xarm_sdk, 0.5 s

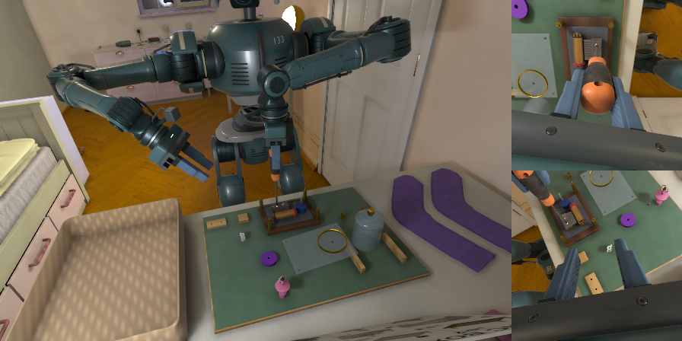R 411 -214 231, 22 69 -69, 95 -31 0, 41. L 375 -30 199, -1 0 -100, -98 22 1, 30. Base. Camera 993 -201 590, -82 15 -55, 23 97 -7
right.set_servo_cartesian([410.9, -214.1, 230.7, 179.9, -46.1, 72.3])
right.set_gripper_position(319)
left.set_servo_cartesian([374.7, -29.8, 198.9, 179.7, 0.2, -102.8])
left.set_gripper_position(232)
base.move(0.0, 0.0, 0.0)

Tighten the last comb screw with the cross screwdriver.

right.set_servo_cartesian([411.2, -214.1, 230.5, 180.0, -46.1, 72.2])
left.set_servo_cartesian([375.3, -31.3, 194.9, 179.5, -0.2, -152.4])
left.set_gripper_position(0)
